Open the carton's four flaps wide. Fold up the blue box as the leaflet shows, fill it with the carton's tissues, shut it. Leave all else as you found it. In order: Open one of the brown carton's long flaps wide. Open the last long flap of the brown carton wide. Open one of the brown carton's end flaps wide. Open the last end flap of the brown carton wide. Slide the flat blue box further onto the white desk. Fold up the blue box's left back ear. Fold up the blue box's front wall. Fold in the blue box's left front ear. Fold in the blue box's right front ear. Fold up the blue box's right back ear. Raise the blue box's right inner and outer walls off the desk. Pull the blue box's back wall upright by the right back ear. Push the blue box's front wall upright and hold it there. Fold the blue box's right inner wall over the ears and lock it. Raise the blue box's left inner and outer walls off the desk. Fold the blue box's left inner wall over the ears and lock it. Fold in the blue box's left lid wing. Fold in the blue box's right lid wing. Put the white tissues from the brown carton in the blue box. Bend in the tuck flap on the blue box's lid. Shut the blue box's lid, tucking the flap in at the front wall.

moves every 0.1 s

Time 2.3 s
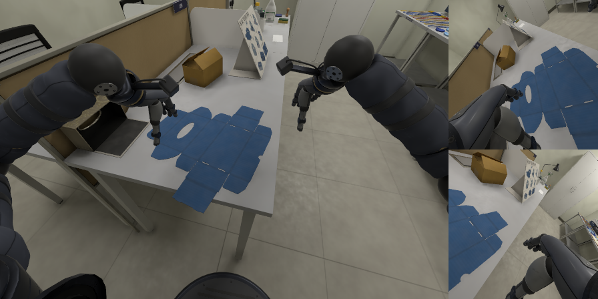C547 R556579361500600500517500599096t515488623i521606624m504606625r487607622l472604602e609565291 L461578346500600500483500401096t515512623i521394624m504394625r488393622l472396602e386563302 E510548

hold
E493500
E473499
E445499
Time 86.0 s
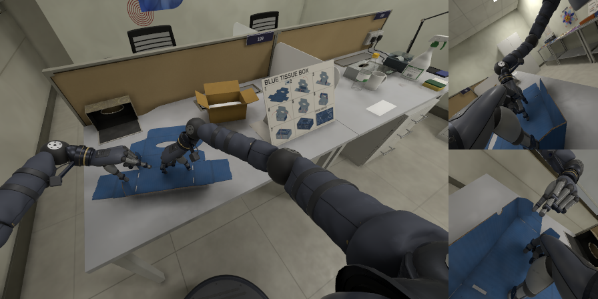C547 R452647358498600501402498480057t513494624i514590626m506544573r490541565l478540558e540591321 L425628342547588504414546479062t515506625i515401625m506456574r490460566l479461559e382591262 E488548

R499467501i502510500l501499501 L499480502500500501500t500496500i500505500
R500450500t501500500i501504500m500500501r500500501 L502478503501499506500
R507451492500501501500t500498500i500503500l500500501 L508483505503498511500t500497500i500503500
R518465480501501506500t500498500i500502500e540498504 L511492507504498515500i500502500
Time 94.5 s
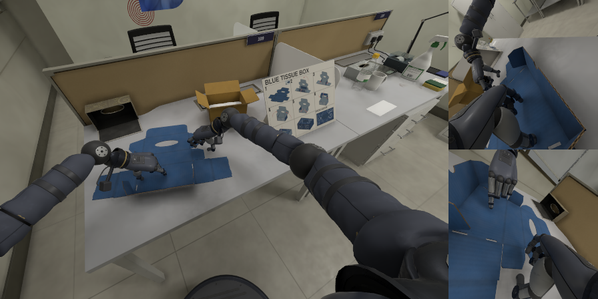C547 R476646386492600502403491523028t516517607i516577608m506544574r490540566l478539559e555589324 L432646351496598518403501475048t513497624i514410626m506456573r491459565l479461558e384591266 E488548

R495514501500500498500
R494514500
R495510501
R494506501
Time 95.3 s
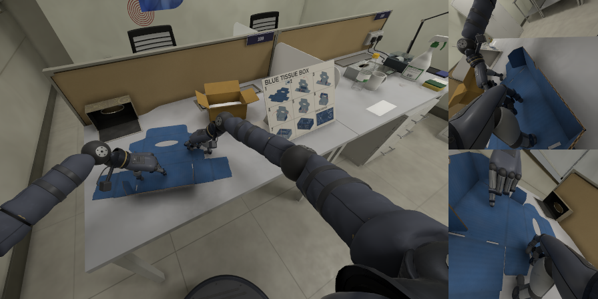C547 R472651386493600502403493523030t515516607i516577608m506544574r490540566l478539559e549590323 L431646351496598518403501475049t513497624i514410626m506456573r491459565l479461558e384591266 E488548

R495502500e498496502
R495498500t501501500e501496502 L497512499
R495494500
R493489500500500503500
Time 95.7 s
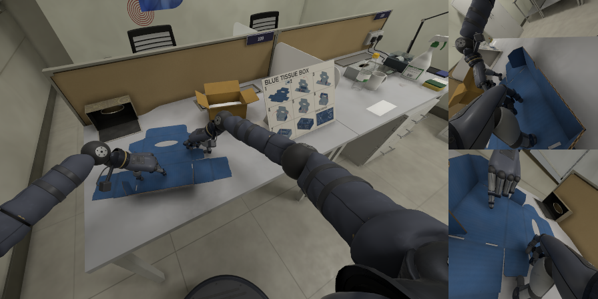C547 R472649385493600502403493522030t515515608i516577608m506544574r490540566l478539559e549589323 L431647351496598518403501475049t513497624i514410626m506456573r491459565l479461558e384591265 E488548

R491485499500500505500t502502499
R487482497501500507500
R482482496501500507500t503503499
R476487495500500505500t504503499
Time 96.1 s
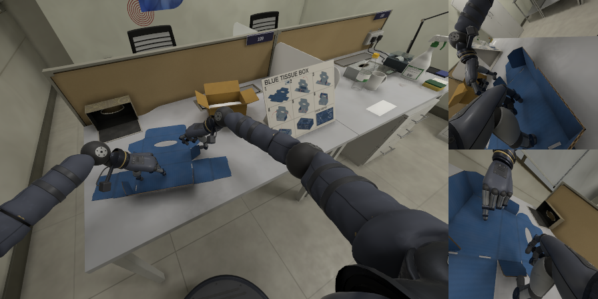C547 R467640385484599504404484522030t514516607i516577608m506544574r490540566l478539559e552588324 L431647351496598518403501475049t513497624i514410626m506456573r491459565l479461558e383591266 E488548

R471492494t504503499
R469502493
R471511494
R476518496t502497501 L499512500
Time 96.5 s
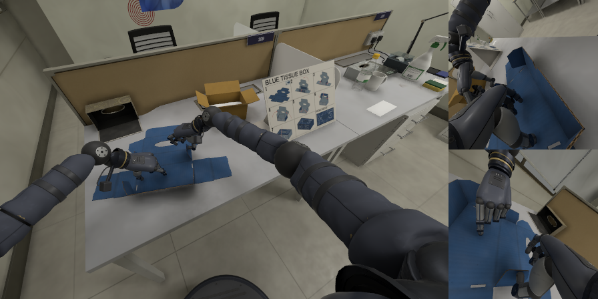C547 R456640382484599503404483522027t518519606i516577608m506544574r490540566l478539559e545587324 L431647351496598518403501475048t513496624i514410626m506456573r491459565l479461558e384591266 E488548

R480518498
R485516499t500498500
R489517499
R493516500t499498500 L499512499
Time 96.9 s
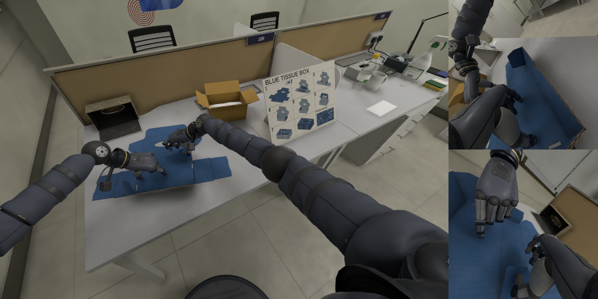C547 R450646381483598504404483522028t518517607i516577608m506544574r490540566l478539559e536589321 L431647351496598518403501475049t514497624i514410626m506456573r491459565l479461558e384591266 E488548

R496513501
R498509502t499499500
R499504502t499499500
R501497502t498499500
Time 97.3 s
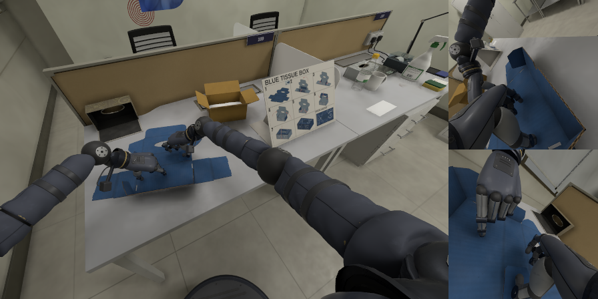C547 R449648381483598504404483522029t517516607i516577608m506544574r490540566l478539559e533589320 L431647351496598518403501475049t513497624i514411626m506456573r491459565l479461558e384591266 E488548

R504490503
R509484504e521494507
R514483504t499500500
R518485505t500501500
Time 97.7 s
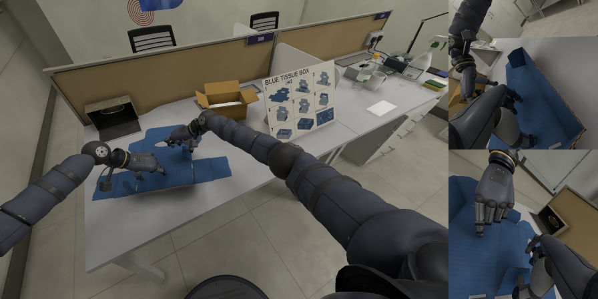C547 R454641382483598504404483522030t515516607i516577608m506544574r490540566l478539559e541588323 L431647351496598518403501475049t514498624i514411626m506456573r491459565l479461558e384591266 E488548

R518489505
R511495504
R504500502
L498512499
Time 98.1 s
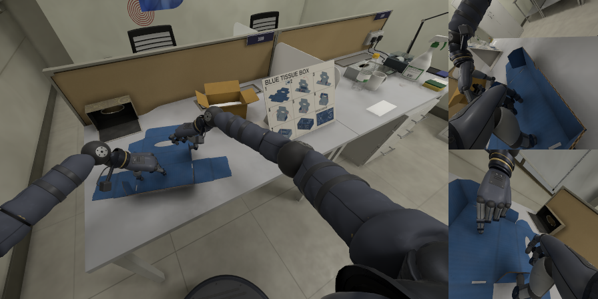C547 R459639383483598504404483522029t515516607i516577608m506544574r490540566l478539559e547587324 L432647351496598518403501475049t514498624i514411626m506456573r491459565l479461558e384591266 E488548

hold
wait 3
R498502502
hold
R499502501
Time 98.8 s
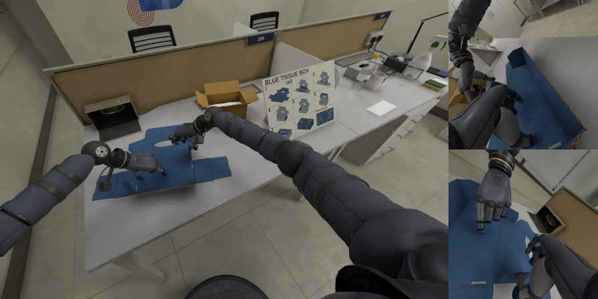C547 R458639383483598504404483522029t515516607i516577608m506544574r490540566l478539559e546587324 L431647351496598518403501475049t514497624i514411626m506456573r491459565l479461558e384591266 E488548

hold
hold
hold
R513498502501499500500
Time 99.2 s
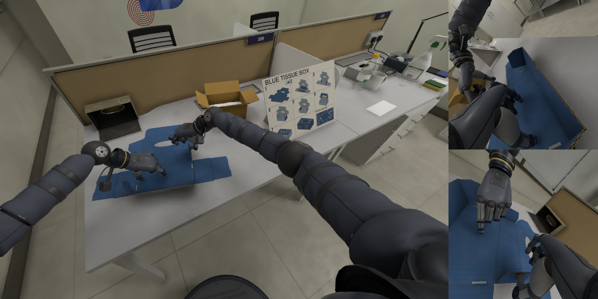C547 R458639382483598504404483522029t515516607i516577608m506544574r490540566l478539559e546587324 L431647351496598518403501475049t514497624i514410626m506456573r491459565l479461558e384591266 E488548

R529495501501497500500
R542496494503494502500
R548499484505490503500
R551501478506488503500e559509486
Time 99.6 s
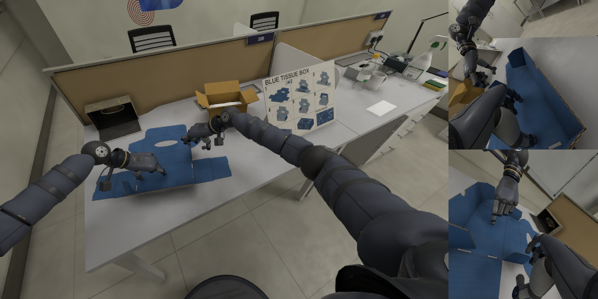C547 R474637379480598508403479513029t515516607i516577608m506544574r490540566l478539560e565591322 L431647351496598518403501475049t514497624i514410626m506456573r491459565l479461558e384591266 E488548

R551501478505487502500e555505483
R551502478505487502500e551504480
R549503479505488502500e546503479
R541512483505490498500
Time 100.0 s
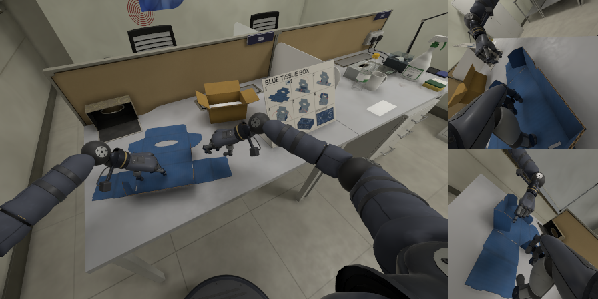C547 R496637369475596513403476493029t515516607i516577608m506544574r490540566l478539560e588592314 L431647351496598518403501475049t514497624i514410626m506456573r491459565l479461558e384591266 E488548

R529521488504493493500
R514525494502497490500
R503523499501500490500
R499514502500501494500
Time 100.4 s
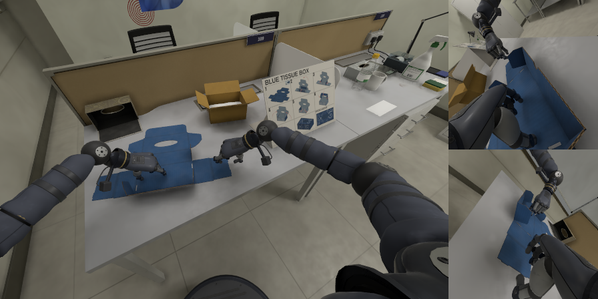C547 R505646366486598516402488487029t515516607i516577608m506544574r490540566l478539559e592593311 L431647351496598518403501475049t514497624i514410626m506456573r491459565l479461558e384591266 E488548

hold
R499501502
hold
R499502501
R496508502500500498500
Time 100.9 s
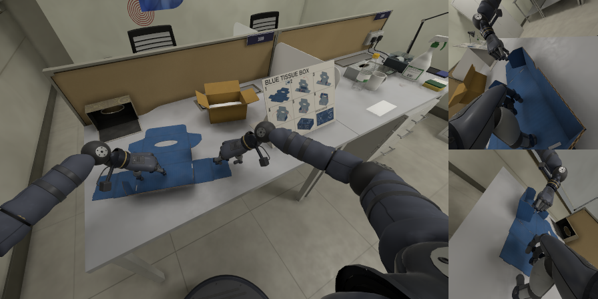C547 R504647366488598516401490488029t515516607i516577608m506544574r490540566l478539560e591593312 L431647351496598518403501475049t514497624i514410626m506456573r491459565l479461558e384591266 E488548

R494513503500500497500
R494513503
R495510501
R494506500
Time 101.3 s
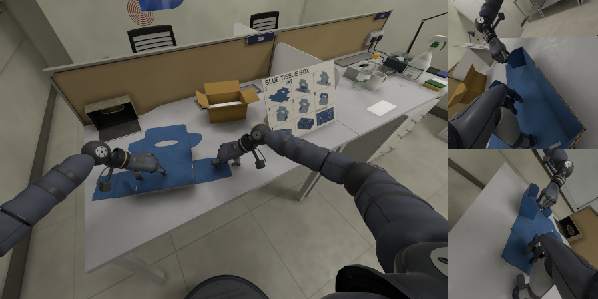C547 R503651366490598517401492488029t515517607i516577608m506544574r490540566l478539560e588594312 L431647351496598518403501475049t514497624i514410626m506456573r491459565l479461558e384591266 E488548

R492504499t501500500
R491504499
R492504500
R495503500
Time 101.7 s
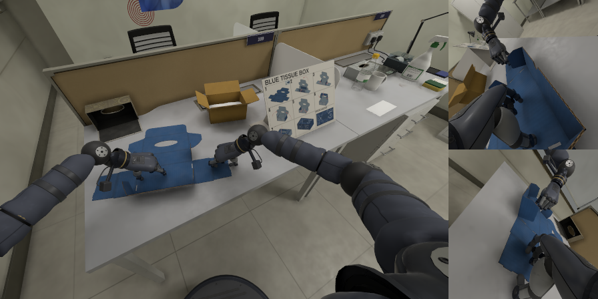C547 R500651366491598517401493488029t516517607i516577608m506544574r490540566l478539560e586594313 L431647351496598518403501475049t513497624i514410626m506456573r491459565l479461558e384591266 E488548

R497502500
R497499500t501500500
R497494500499499501500
R496488500499499504500
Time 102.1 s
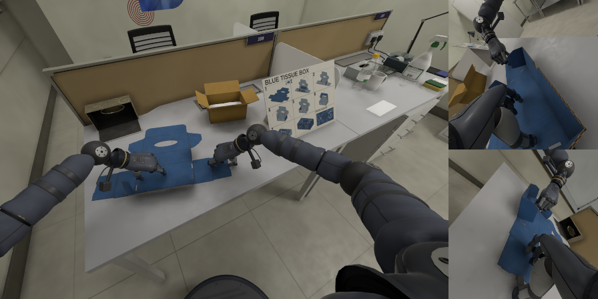C547 R499650366490598516401492487030t516516607i516577608m506544574r490540566l478539560e586594313 L431647351496598518403501475049t514497624i514410626m506456573r491459565l479461558e384591265 E488548

R494485500499499506500
R492483499499499507500t501501499
R490482498499499507500t501502499
R487484498499499505500
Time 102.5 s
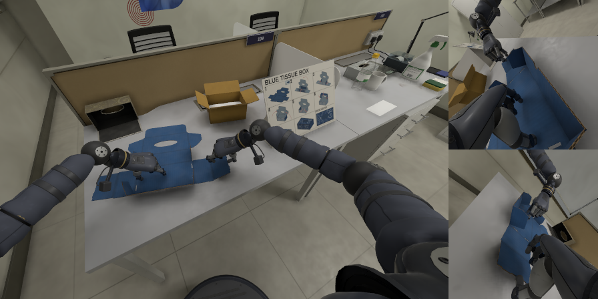C547 R497642365481597516402483486031t516515607i516577608m506544574r490540566l478539559e588594313 L431647351496598518403501475049t514498624i514411626m506456573r491459565l479461558e384591266 E488548

R488489498e498495504 L498512499
R498494500499499503500t501503499
R511501503499499504500t500503499
R519514505
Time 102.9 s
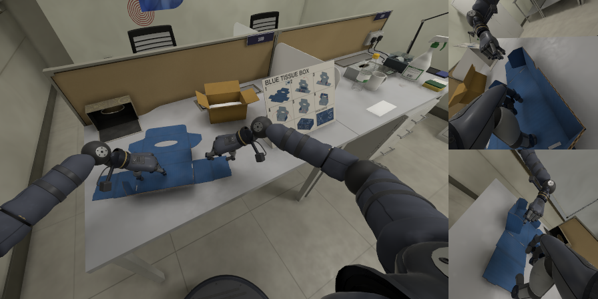C547 R498639365477596515403479485028t517517606i516577608m506544574r490540566l478539560e590593312 L432647351496598518403501475049t514497624i514410626m506456573r491459565l479461558e384591266 E488548

R519523505t499499500 L499512499
R511519504
R504507503
hold
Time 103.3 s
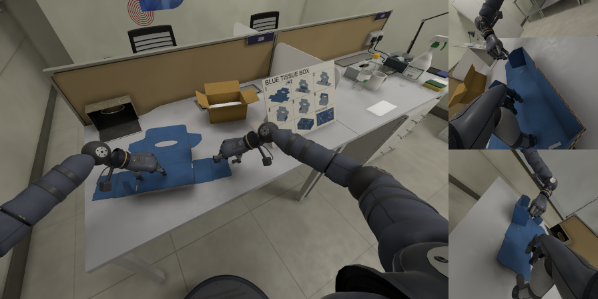C547 R503645366476596515404478485029t516517607i516577608m506544574r490540566l478539560e591595310 L431647351496598518403501475049t513497624i514410626m506456573r491459565l479461558e384591266 E488548

hold
R498511502501502492500
R497520502501503485500
R496518502501502489500
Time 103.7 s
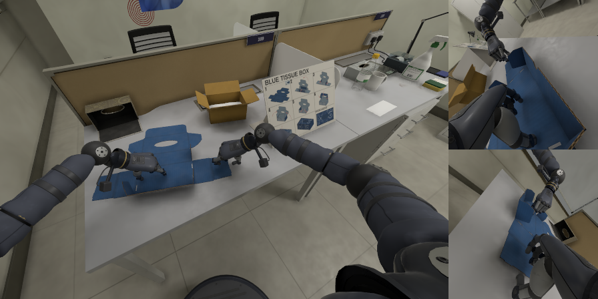C547 R503649366486598516402489487029t516517607i516577608m506544574r490540566l478539560e589594312 L431647351496598518403501475049t513497624i514410626m506456573r491459565l479461558e384591266 E488548

R496511501
R494506500500500499500
R492504499
R491504499
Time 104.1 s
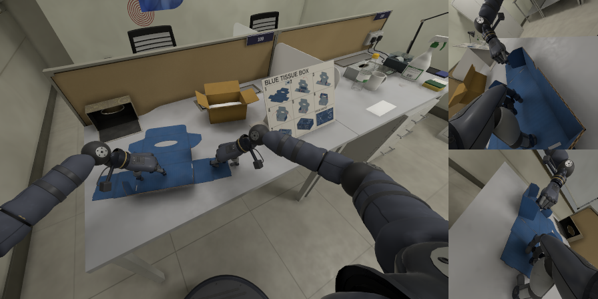C547 R501651366490598517401493487029t515517607i516577608m506544574r490540566l478539560e587594313 L431647351496598518403501475049t513497624i514410626m506456573r491459565l479461558e384591266 E488548

R491504499
R493503500
R495502500 L498512499
R495499500t501500500
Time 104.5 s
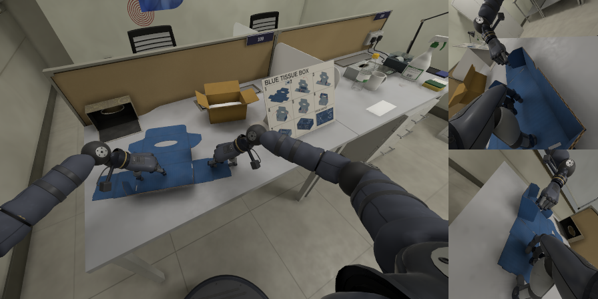C547 R499651366491598517401493487030t516516607i516577608m506544574r490540566l478539560e585595313 L431647351496598518403501475049t513498624i514411626m506456573r491459565l479461558e384591266 E488548

R495494500499499502500
R495488500499499504500t501501500
R494485499499499506500t501502499
R491483498499499507500
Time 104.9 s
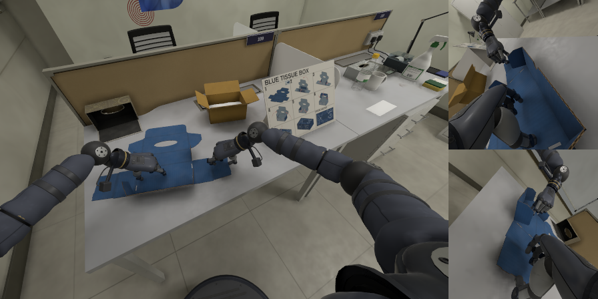C547 R498647366486598516402488486031t516514608i516577608m506544574r490540566l478539560e587594313 L431647351496598518403501475049t513497624i514410626m506456573r491459565l479461558e384591265 E488548

R489482498499499507500t500503498e502498501
R487484498499499505500t500504498e500496503
R488489498499499503500t500504498
R499494500499499503500t500503499
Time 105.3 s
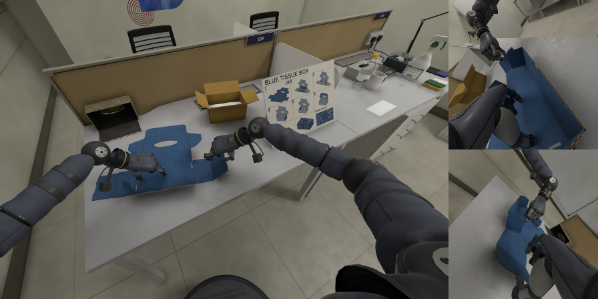C547 R495639365480597515403482486029t516516607i516577608m506544574r490540566l478539560e587592314 L431647351496598518403501475049t513497624i514410626m506456573r491459565l479461558e384591266 E488548

R511501503499499504500
R520514505 L499512499
R519523505
R511518504t500498501
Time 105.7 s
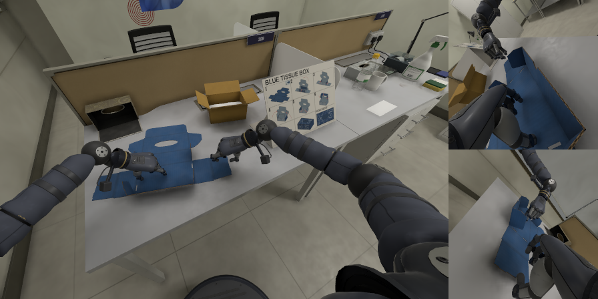C547 R502643366476596514404478485027t516518606i516577608m506544574r490540566l478539559e591595311 L431647351496598518403501475049t513497624i514410626m506456573r491459565l479461558e384591266 E488548

R503507503
hold
hold
R498510501500500498500
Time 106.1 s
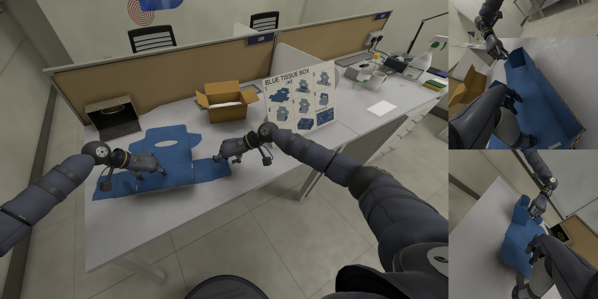C547 R503645366476596515404478485029t516517607i516577608m506544574r490540566l478539560e591595310 L431647351496598518403501475049t513497624i514410626m506456573r491459565l479461558e384591266 E488548

R496518501500501497500
R492515500500501497500
R490505500500500499500
R490494500499499504500
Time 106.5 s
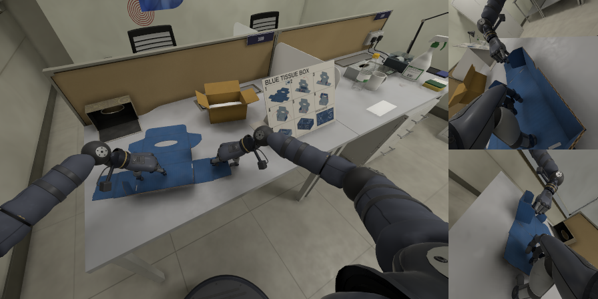C547 R500650366479597515403481485029t516517607i516577608m506544574r490540566l478539560e588597311 L431647351496598518403501475049t513498624i514410626m506456573r491459565l479461558e384591266 E488548

R491486499499498509500
R488476498499498510500
R484467498499499507500e501493505
R478462498499500499500e497483514
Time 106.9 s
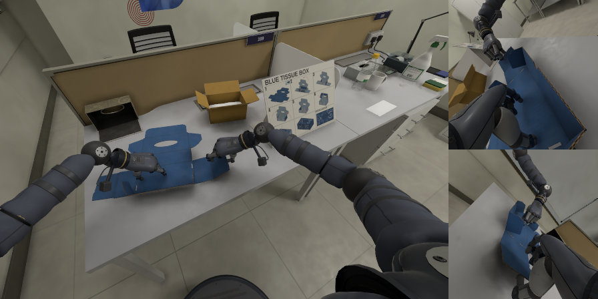C547 R495639364467594513406469484029t516516607i516577608m506544574r490540566l478539559e588596311 L431647351496598518403501475049t513498624i514410626m506456573r491459565l479461558e384591266 E488548

R473463496500501492500e490477521
R465466495501502487500
R458470494502503485500
R451478493502503485500
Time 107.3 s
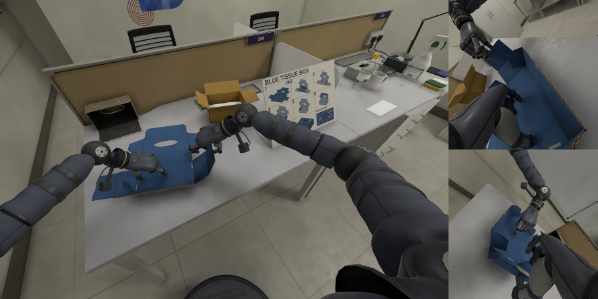C547 R481624362483597515402486486029t516516607i516577608m506544574r490540566l478539560e580586321 L431646351496598518403501475050t513498624i514410626m506456573r491459565l479461558e384591266 E488548

R448487491501503487500t499500500
R449499491500501495500
R454509492499499505500
R467517494499498512500t500500499
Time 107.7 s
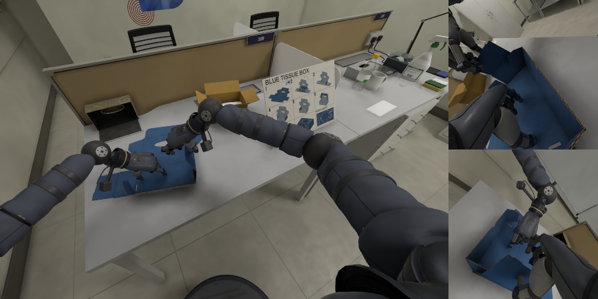C547 R461622358491598516401493487029t515516607i516577608m506544574r490540566l478539560e561583326 L432646351496598518403501475049t513497624i514410626m506456573r491459565l479461558e384591266 E488548

R479521497499498515500
R493525500498497515500
R505529502497497513500m500498499
R519517505497496509500t502500500
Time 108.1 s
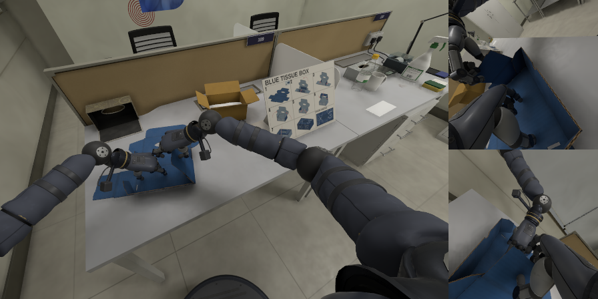C547 R453625357470594514405472483032t515517607i516577608m506549574r490540566l478539559e560592323 L432647351496598518403501475049t512497624i513408626m506456573r491459565l479461558e385591267 E488548

R531503507496495504500m501495500e525504495
R537491507495495502500m501494500e528496498
R534481506496495502500m501494499e525493499 L499512500
R527476504498497501500m500494499e521490501
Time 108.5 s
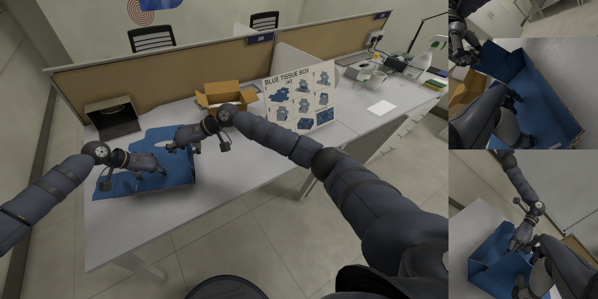C547 R466619358466594508408469477029t517516607i516578608m507544574r490540566l478539560e570590321 L431647351496598518403501475050t513498624i514410626m506456573r491459565l479461558e384591265 E488548

R520479504499499499500m500499500 L498512499
R511489503
Rm500502500 L497512499
R499502502
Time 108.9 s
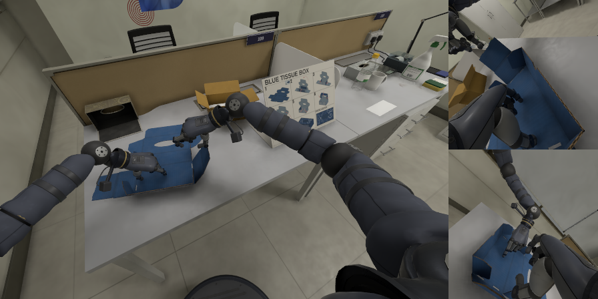C547 R471613358467594507408469477028t517517607i516578608m507543574r490540566l478539560e574587322 L431647351496598518403501475050t513498624i514409626m506456573r491459565l479461558e384591266 E488548

hold
L498512499
R499502503500500499500t500504500i500496500
R497507509502500497500t500505500i500495500
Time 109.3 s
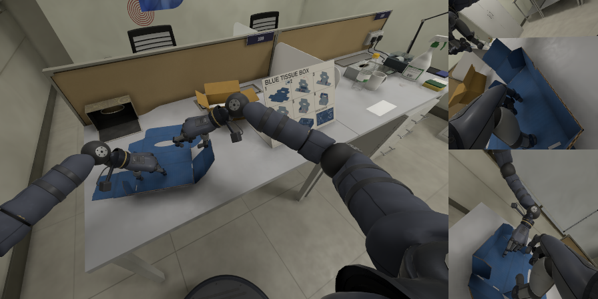C547 R471613358467594507408470477027t517517607i516577608m507543574r490540566l478539560e574587322 L431647351496598518403501475050t513497624i514409626m506456573r491459565l479461558e384591266 E488548

R495513515503501494500t500505500i500495500
R493517519504502492500i500495500 L499512499
R493518521504502491500t500502500i500495500
R493518521504502491500i500495500
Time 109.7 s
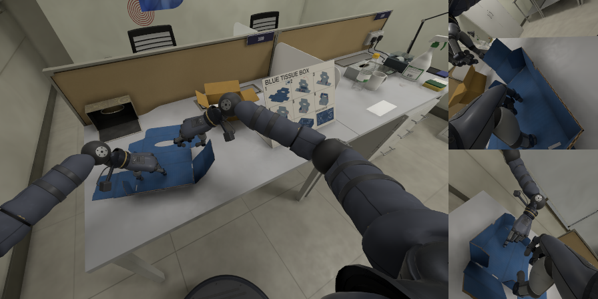C547 R470619365478597512405481477019t517523607i517570608m507543574r490540566l478539560e567585324 L431647351496598518403501475050t513497624i514409626m506456573r491459565l479461558e384591266 E488548

R493518521505502491500t501502500i501495500
R493518521505502491500t501503500i501495500
R493518521505502491500t501504500i501495500
R493518521505502491500t500504500i500495500
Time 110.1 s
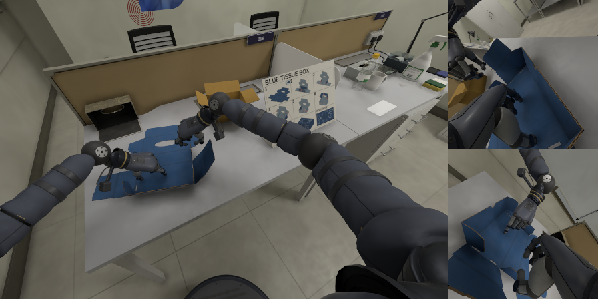C547 R468627374491598520402495479012t517526607i518563608m507543574r490540566l478539560e558582327 L432647351496598518403501475050t513498624i514409626m506456573r491459565l479461558e384591266 E488548

R493519521505503491500t500504500i500495500
R492519521504503492500t500504500i500495500
R492519521504502492500t500504500i501495500
R493518521505502491500t500504500i501495500
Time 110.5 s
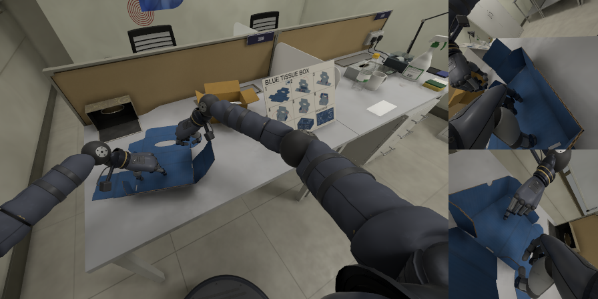C547 R465634383504597526402508483004t517531607i518557608m507543574r490540566l478539560e545580327 L431647351496598518403501475050t513498624i514409626m506456573r491459565l479461558e384591266 E488548

R494518519506502492500t500504500i501495500
R495517513507501495500t500504500i500495500
R497515508509501498500t500504499
R499513504509500500500t500504499
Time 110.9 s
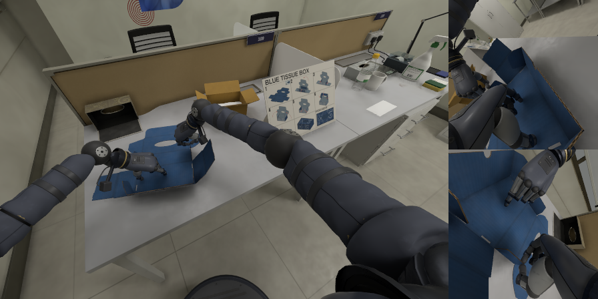C547 R464640389512593535403518486000t517536607i519552608m507543574r490540566l478539560e538580326 L432647351496598518403501475050t513498624i514409626m506456573r491459565l479461558e384591266 E488548

R500511502507500501500t501502498i501497498
R500508501504500501500t501508495i502491494m500500498r500500498l501500498e508502501
Rt502514491i503486489m500500497r500500497
Rt502516491i503485489m500500497l501500497
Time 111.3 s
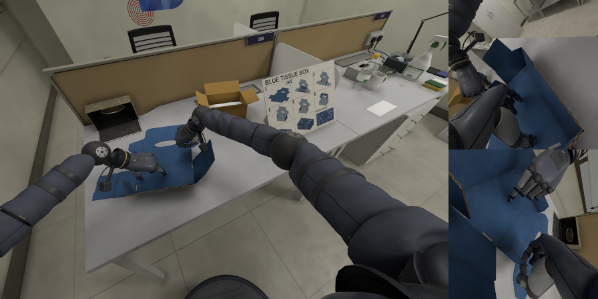C547 R464643389511590542402518487000t517536606i519551607m507543572r490540564l479539558e541581326 L432647351496598518403501475050t513498624i514409626m506456573r491459565l479461558e384591266 E488548

Ri503484489m500500497r500500497
Rm500500497r500500497l500500498
Rm500500497r500500497l500500498
R501501501t502513492i503486490m500500497r500500497l500500498
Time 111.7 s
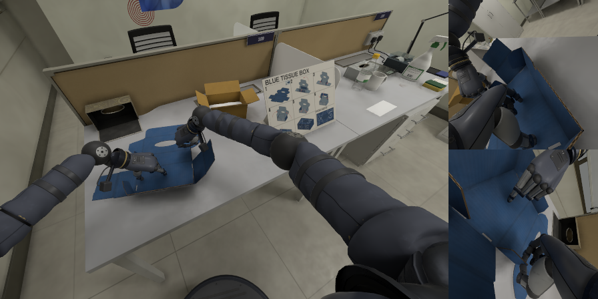C547 R463643389511590542402517487000t517537606i520551608m507543568r491540561l479539555e541581326 L432647351496598518403501475050t513498624i514409626m506456573r491459565l479461558e384591266 E488548

R501498499501500500500t502512493i503487491m500500497l500501498
R502495495503500500500t502511494i503488492m500500497r499501497l500501498
R503492492505501501500t502510495i503489493m500500497l500501498
R504490488506501501500i502489493m500501498l500501498
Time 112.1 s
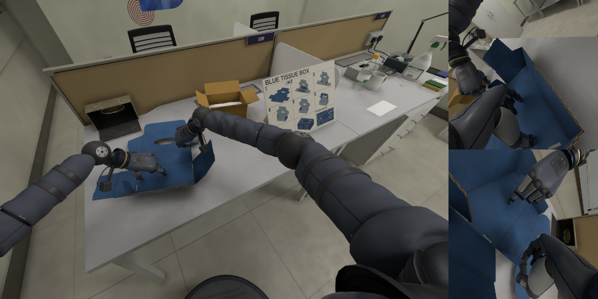C547 R464640387510588546402517488000t518537606i519551608m507544565r490541558l479541552e547581327 L432647351496598518403501475050t513498624i514409626m506456573r491459565l479461558e384591266 E488548

R504490484506500501500t501509495m500501498r500501499
R504491479507500501500i502490493m500501499l500501499
R505494476508500502500r500501499
R505497475509500502500t500508495r500501499
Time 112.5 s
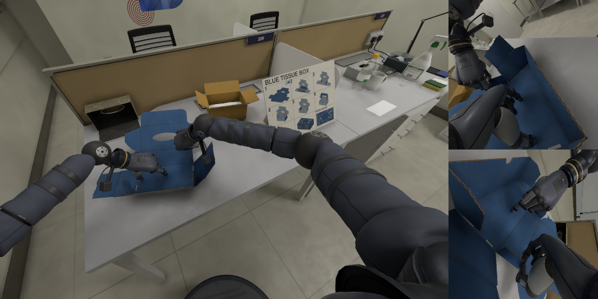C547 R466636379508582556402516490000t519537606i520551608m507545563r490542556l478542551e558582326 L432647351496598518403501475051t513497624i515407626m506456573r491459565l479461558e384591266 E488548

R505504473508500501500
R504509475506500501500r500501500 L496512499
R504512479505501501500t501508496
R504514484505501500500
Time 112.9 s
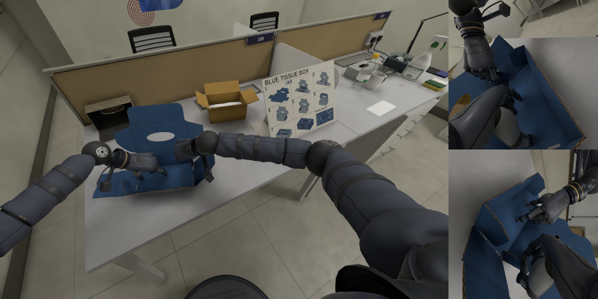C547 R467636369505576565401514492000t517537605i520550607m507545563r490543556l478542551e565587324 L432647351496598518403500475050t512497624i514407626m506456573r491459565l479461558e384591266 E488548

R503514488503500500500 L497512500
R502513493502500499500
R502512498
R502511501
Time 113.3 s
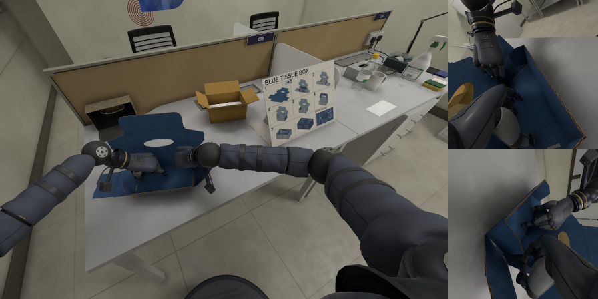C547 R468638364504573568401513492000t518537605i520550607m507545563r490543556l478542551e567591322 L432647351496598518403500475050t512497624i514407626m506456573r491459565l479461558e384591266 E488548

hold
hold
hold
R501508504t501512494i502488492 L496496499497497498500t503503501l500500501
